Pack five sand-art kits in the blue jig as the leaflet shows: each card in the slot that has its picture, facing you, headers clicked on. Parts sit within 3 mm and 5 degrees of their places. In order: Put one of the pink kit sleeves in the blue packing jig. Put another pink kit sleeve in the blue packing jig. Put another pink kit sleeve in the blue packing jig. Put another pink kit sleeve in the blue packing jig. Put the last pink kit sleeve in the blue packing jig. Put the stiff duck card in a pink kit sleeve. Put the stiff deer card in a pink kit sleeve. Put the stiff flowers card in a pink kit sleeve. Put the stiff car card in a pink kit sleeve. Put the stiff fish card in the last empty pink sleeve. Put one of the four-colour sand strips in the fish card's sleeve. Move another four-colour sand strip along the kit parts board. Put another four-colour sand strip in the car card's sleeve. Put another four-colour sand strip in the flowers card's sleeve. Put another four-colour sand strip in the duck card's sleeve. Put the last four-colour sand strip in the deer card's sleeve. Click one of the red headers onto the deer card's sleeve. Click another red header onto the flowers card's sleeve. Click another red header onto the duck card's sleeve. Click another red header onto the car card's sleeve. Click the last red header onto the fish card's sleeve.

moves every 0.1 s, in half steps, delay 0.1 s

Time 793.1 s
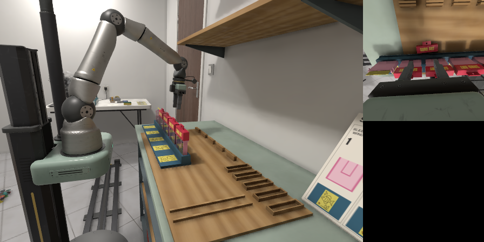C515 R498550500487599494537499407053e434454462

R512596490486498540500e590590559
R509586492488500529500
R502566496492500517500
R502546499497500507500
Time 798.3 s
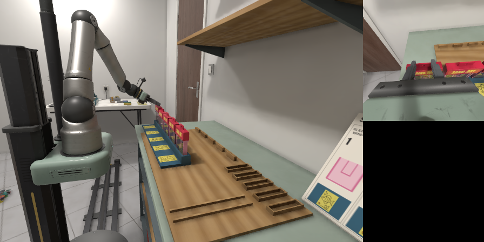C515 R468549537583548528532500405039e397451466

R501518502499500503500
R504518502498500504500
R504520502499500506500
R503520501
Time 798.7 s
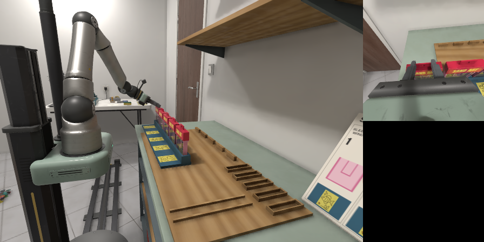C515 R468551537582549528532501405039e397452468

hold
R500514500499500503500
R500508500498500501500
R498502501498500501500
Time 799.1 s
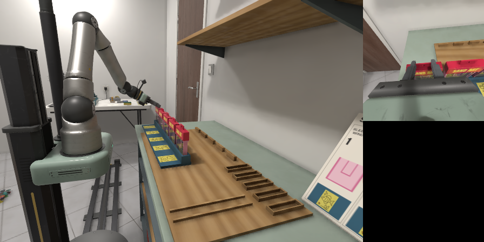C515 R468551537583549528532501405039e397452468

R497496499500500500500
R497488499
R500482500
R500488500
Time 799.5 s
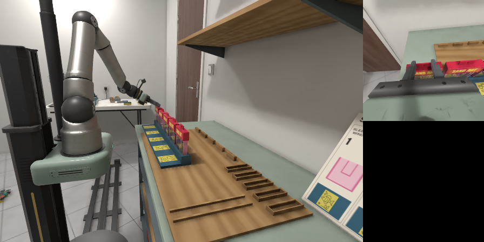C515 R468549537583549528532500405039e397451467

hold
hold
R500508500
R500514500
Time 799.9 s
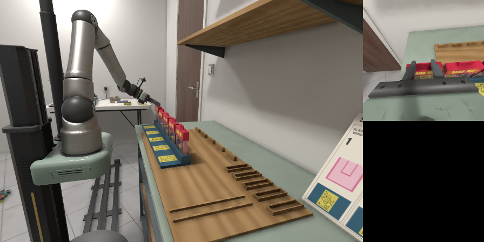C515 R468549537583549528532501405039e397451466

R500512500
R500506500500500500510
hold
hold
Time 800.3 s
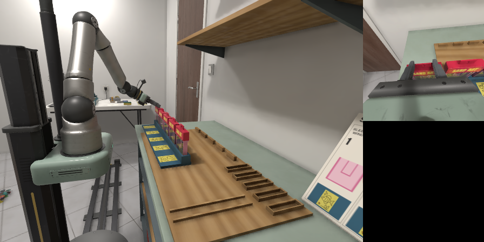C515 R468551537583549528532500405049e397452468

hold
R497498499
R491486497
R478472492
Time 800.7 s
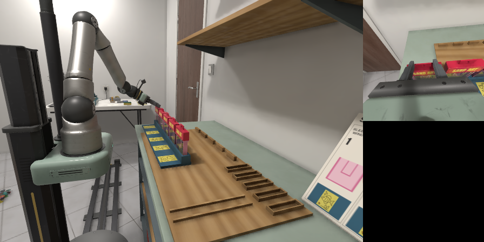C515 R467550537583549528532500405049e397452468

R471454488
R466440488
R468432487
R469434489
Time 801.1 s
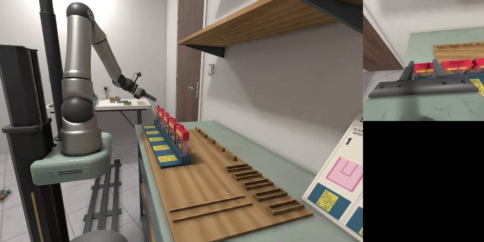C515 R460537534583549528532501405049e399446453

R476448492
R485464495
R493482500
hold
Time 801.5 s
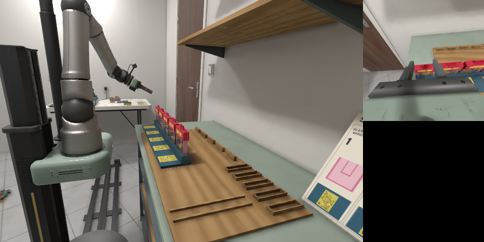C515 R456529533583549528532501405049e400444446

hold
hold
hold
hold
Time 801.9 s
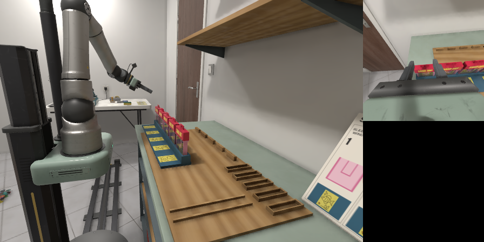C515 R456529533583549528532501405049e400444446

hold
hold
hold
hold
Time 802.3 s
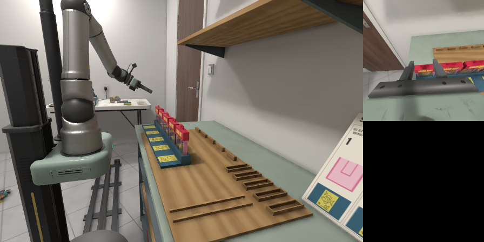C515 R456529533583549528532501405049e400444446

hold
hold
hold
hold
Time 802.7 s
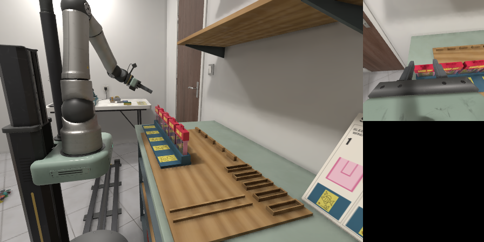C515 R456529533583549528532501405049e400444446

done
